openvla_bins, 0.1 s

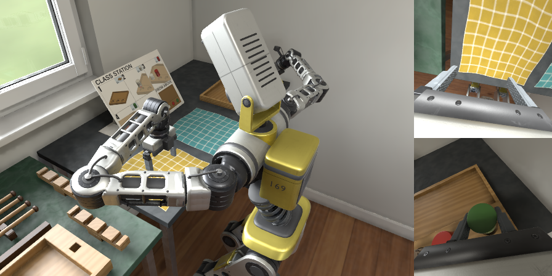R 320 -350 1609, -50 25 83, 72 -41 56, 52. L -150 82 986, 0 80 60, 53 -51 68, 110. Base. Camera 1660, 0 -80 -60

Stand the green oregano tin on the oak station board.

128 130 130 128 129 128 77 128 128 128 128 128 128 255 128 128 128
